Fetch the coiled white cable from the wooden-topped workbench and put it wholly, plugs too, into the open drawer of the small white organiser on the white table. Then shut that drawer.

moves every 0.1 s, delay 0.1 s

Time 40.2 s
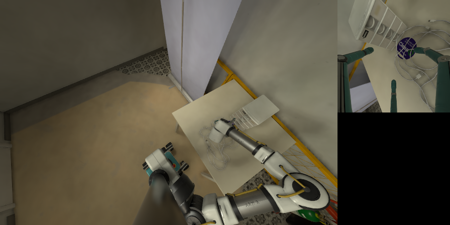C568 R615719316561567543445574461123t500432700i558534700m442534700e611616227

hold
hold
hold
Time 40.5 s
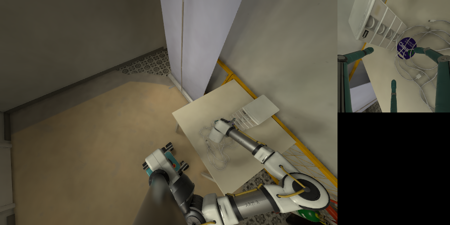C568 R615719316561567543445574461123t500432700i558534700m442534700e611616227

done
